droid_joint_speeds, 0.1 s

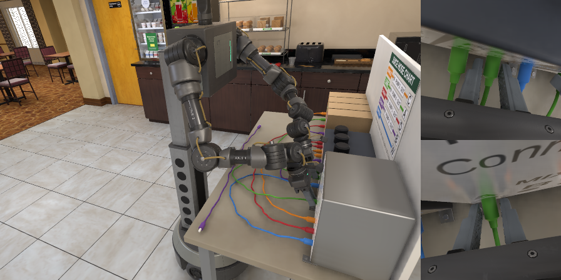R joints 18 22 -15 90 -48 -68 64, 578 -295 61, 47 -4 -88, 0 -100 4, 25. L joints 53 -4 -86 61 -31 -38 128, 576 -135 62, 45 -37 -81, 0 -91 42, 22. Torso joints 919. Base. Camera 560 -1073 715, -39 79 -47, 91 41 -7

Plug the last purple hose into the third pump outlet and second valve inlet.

[-0.03, -0.06, 0.14, 0.11, -0.20, -0.12, 0.08, 0.71, 0.01, 0.07, 0.05, 0.20, -0.09, -0.12, 0.07, 0.71, 0.000, 0.000, 0.000, 0.00]
